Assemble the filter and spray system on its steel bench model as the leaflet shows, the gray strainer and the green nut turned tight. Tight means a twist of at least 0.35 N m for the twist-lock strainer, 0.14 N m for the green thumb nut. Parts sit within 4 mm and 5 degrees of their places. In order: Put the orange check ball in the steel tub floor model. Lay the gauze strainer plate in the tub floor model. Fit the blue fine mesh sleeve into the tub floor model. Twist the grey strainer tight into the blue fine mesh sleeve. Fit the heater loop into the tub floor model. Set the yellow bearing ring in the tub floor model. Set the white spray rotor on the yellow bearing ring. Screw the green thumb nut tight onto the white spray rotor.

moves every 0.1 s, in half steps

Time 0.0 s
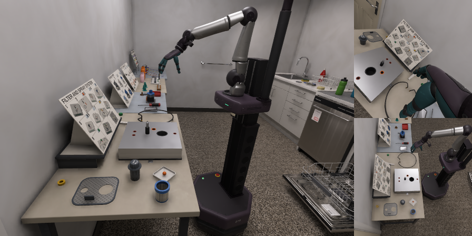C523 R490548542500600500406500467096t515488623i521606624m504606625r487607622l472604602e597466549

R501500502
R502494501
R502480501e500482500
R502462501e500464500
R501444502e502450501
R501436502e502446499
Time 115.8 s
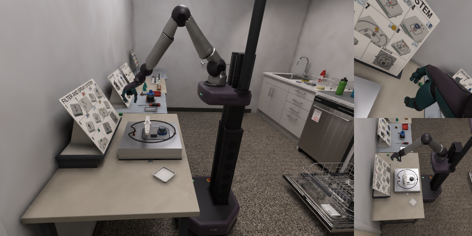C523 R425598542503599510401501515045t515517625i523577626m507577625r490540567l478539559e501474521

R410534647508502500500
R414556640510502501500
R418580631510502501500
R422594624510502501500
R426606619508502500500
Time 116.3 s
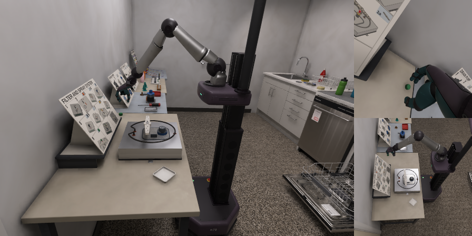C523 R408608568504599516401501516045t515517625i523577626m507577625r490540567l478539559e486490541

R429608613508502500500
R440596598
R454576577
R471548546
hold
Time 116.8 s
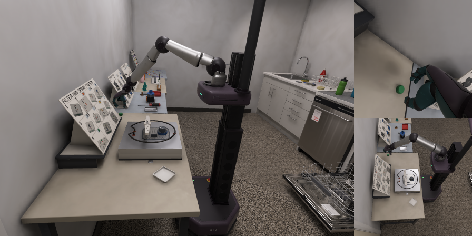C523 R395627589505598520401501517045t515517625i523577626m507577625r490540567l478539559e478512555

hold
hold
hold
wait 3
R501498498
R501498496
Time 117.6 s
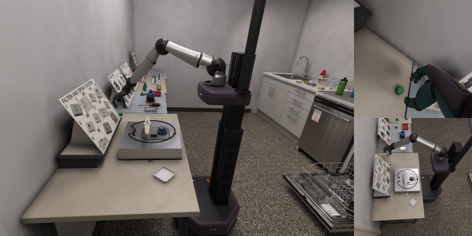C523 R394629590504598520401500517045t515517625i523577626m507577625r490540567l478539559e477513556

hold
hold
hold
hold
R504522501
R504544501
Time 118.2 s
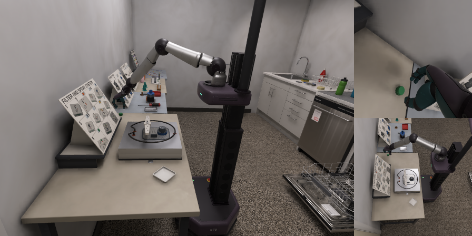C523 R394630589504598520401500517045t515517625i523577626m507577625r490540567l478539559e477514555

R504560501
R504560501501500502500
R504552501
R504542499
R502528499
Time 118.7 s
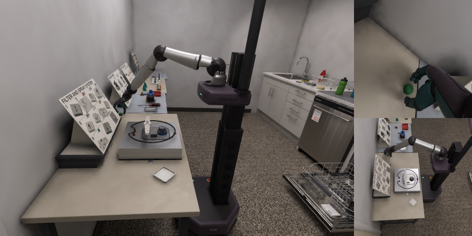C523 R394641589503598521401500517045t515517625i523577626m507577625r490540567l478539559e475523555

hold
R502504501
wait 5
R502498501
hold
hold
Rt500505500i500494500m500495500
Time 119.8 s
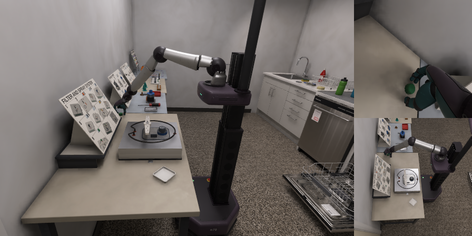C523 R394642589503598521401499517045t515517625i523576626m507577625r490540567l478539559e475525554

hold
Rt500505500i500494500m500495500
Rt500505500i500494500m500495500
Rt500505500i500494500m500495500
Rt500505500i500494500m500495500
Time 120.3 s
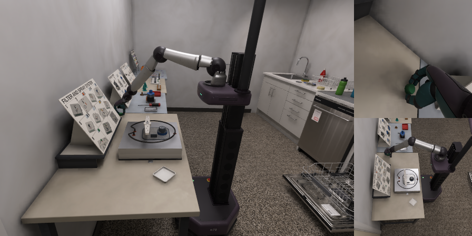C523 R394642589503598521401499517027t515525625i523566626m507568625r490540567l478539559e475525554

Rt500505500i500493500m500495500
Rt500501499i500498499m500495500
Ri500499499m500495500
Rt500507499i500495499m500499500r500500499
Rt501514497i499492498m500498498r500500497l501500498
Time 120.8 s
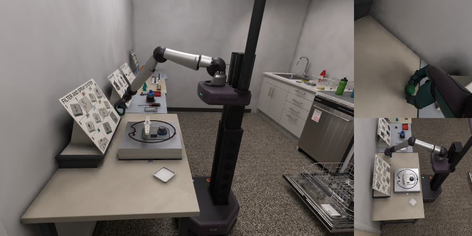C523 R394642589503598521401499517024t515525625i524563626m507564626r490540566l478539559e475525554

hold
R502494501t501514497i499492498m499495498r500500497l501501497
R502484501t502514497m499494498r500500497
R502466501r500500497l501500498
R502446501i498492498r500500497l500500498
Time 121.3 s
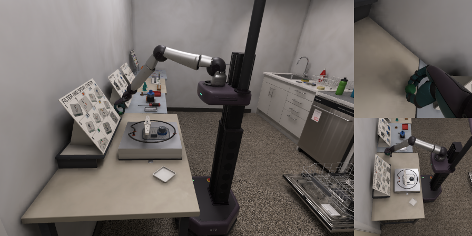C523 R394640590503598521401499517021t515528624i525563626m506565625r490540561l479540555e475523554

R502434501m500493497r500500497l500500498
R502432499t502514496i498491497l500500498
R502444499r500501497l500501498
R502464499t502515496l500501498
hold
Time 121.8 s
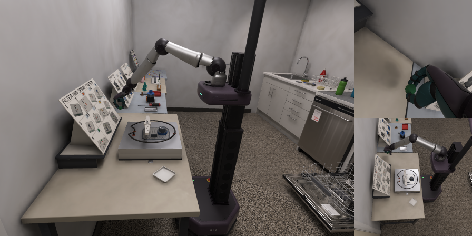C523 R394629589503598521401499517021t515528624i524562626m506564625r490541557l479541552e477514555

Rt502516496r500501499l500501499
Rm500493498l500501499
Ri498491497r499501499
hold
R511488491500490500500t502517495i498490497m500492497r499501499
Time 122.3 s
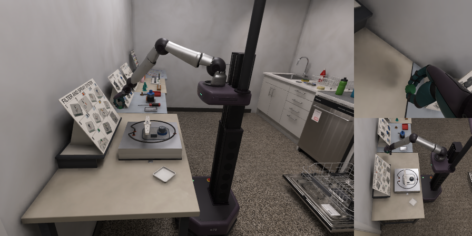C523 R394629589503598521401499517021t515528624i524562626m506564625r490542556l478542551e477513555

R525472470500470500500
R542452447498448499500t502518495
R556436424498430499500r500501500
R562422409498418499500
R564414402499410502500
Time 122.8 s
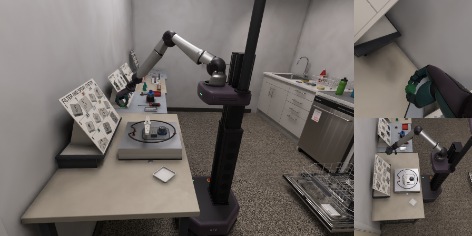C523 R404619577496598520403501478020t515528624i524562626m506564625r490543556l478542551e487502571

R565412398499406502500e623506677
R567414398499406502500e620540666
R569420399499406504500e606566643
R572432397499406504500
R575448392497406503500
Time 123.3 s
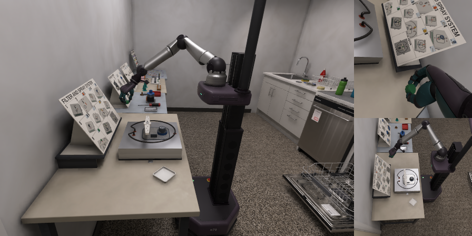C523 R417605556484598514435501424020t515528624i524562626m506564625r490543556l478542551e508506601

R578468389498406501500
R579482385498406499500
R582492384498406499500
R582496382498408499500
R583498380498408499500e464564488
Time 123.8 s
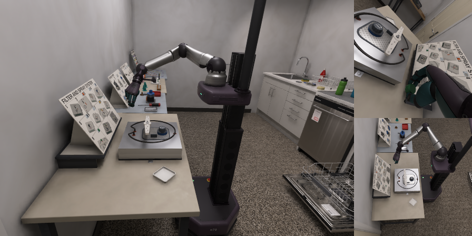C523 R432602533478598502494500400020t515528624i524562626m506564625r490543556l478542551e511520608

R583500380498406499500
R582500382498406499500
R580500381499408498500
R580498383499408498500
R580498383501408498500
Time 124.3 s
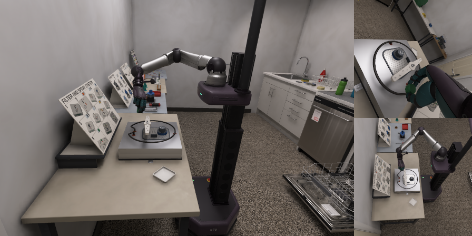C523 R448602509482598488555500416020t515528624i524562626m506564625r490543556l478542551e499529600

R580498383500408500500e420524414
R574498390500424500500e430522416
R566500404500450500500
R551500429501474498500
R532498459
